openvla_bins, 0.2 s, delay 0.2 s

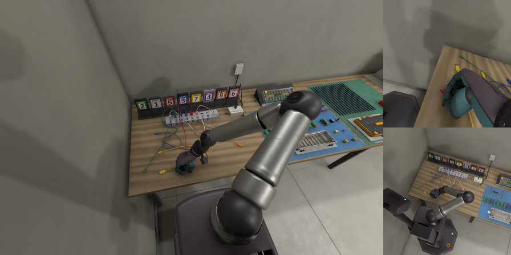R -35 233 774, 1 85 53, -100 2 -2, 0, tips 18 41 105, 19 51 106, 7 43 72, -10 40 64, -21 39 58. Base. Camera 762, 0 -61 -79

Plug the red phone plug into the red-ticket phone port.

128 128 129 128 128 128 0 128 128 128 128 128 128 128 128 127 128 128 127 128 128 128 128 128 128
